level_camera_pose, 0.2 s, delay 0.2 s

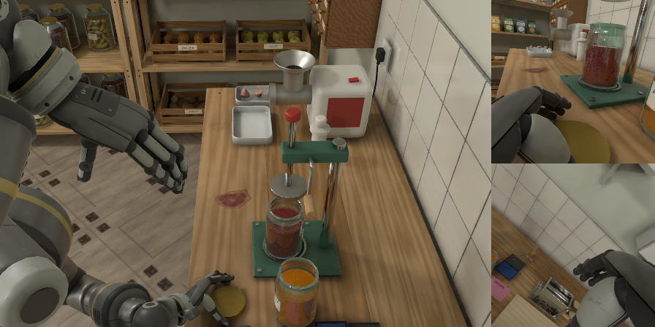R -123 330 383, 0 100 0, 100 0 1, 81, tips 13 -10 103, 18 89 104, 3 90 105, -11 90 102, -24 88 86. L -47 931 637, 76 64 8, -4 17 -98, 81, tips 14 15 101, 18 -93 102, 4 -93 103, -10 -94 100, -24 -91 83. Camera 947, -1 64 77, 100 1 0
R469582346500600500600500501081t500500500i500500500m500500500r500500500l500500500 L488733409576564508496517402081t500500500i500500500m500500500r500500500l500500500

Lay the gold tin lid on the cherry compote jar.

R469583346 L488734409576565508496517402081t498498501i500503501m500501501r500501501l500501501
